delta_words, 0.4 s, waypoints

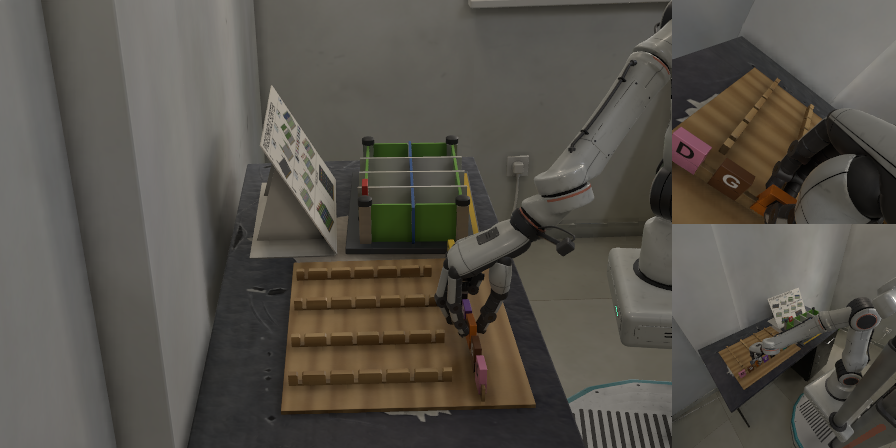R 213 877 1402, -7 100 0, -100 -7 0, 10, tips 21 50 178, 34 81 179, 9 82 179, -14 57 94, -30 55 84. Base. Camera 941, -1 43 90, 100 3 0

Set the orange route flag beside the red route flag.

R right 1 up 37 near 1 tipaway 0 close 10t502517495i499493498m499495497r500500493l501501494 B500500500
